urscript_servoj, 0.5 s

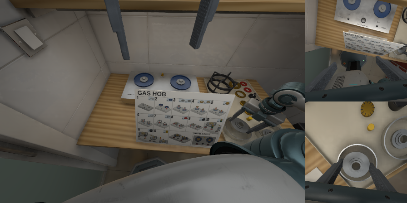R joints 88 119 -103 138 -100 80 -95, 216 -551 55, 0 0 -100, -91 -42 0, 83. L joints 130 2 -69 99 -46 101 -71, 309 -95 495, -1 -1 -100, 0 -100 1, 128. Torso joints 667. Base. Camera 123 -23 584, 58 -16 -80, -27 -96 0
servoj([1.5419, 2.0708, -1.7949, 2.4043, -1.7535, 1.3924, -1.6573]) # right
rq_move(90) # right
servoj([2.2658, 0.0387, -1.2027, 1.7279, -0.8052, 1.7591, -1.2376]) # left
rq_move(0) # left
set_torso([0.667])
set_base([0.000, 0.000, 0.0000])

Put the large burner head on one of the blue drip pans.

servoj([1.5885, 1.7953, -1.6557, 2.1908, -1.6185, 1.5187, -1.6103]) # right
rq_move(112) # right
servoj([2.2663, 0.0397, -1.2020, 1.7291, -0.8048, 1.7588, -1.2370]) # left
set_base([0.000, 0.000, -0.0001])
